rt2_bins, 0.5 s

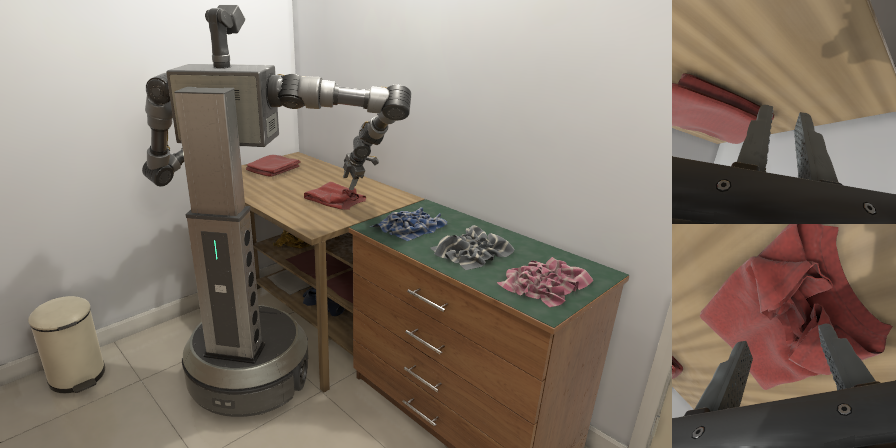R 340 -412 881, 35 34 -87, -71 -51 -48, 61. L 479 204 897, 59 1 -81, -1 100 0, 22. Base. Camera -1811 -829 1670, 89 20 -41, 21 -98 -2

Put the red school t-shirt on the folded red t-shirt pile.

0 130 132 135 137 160 71 84 128 128 128 128 128 128 205 128 128 128
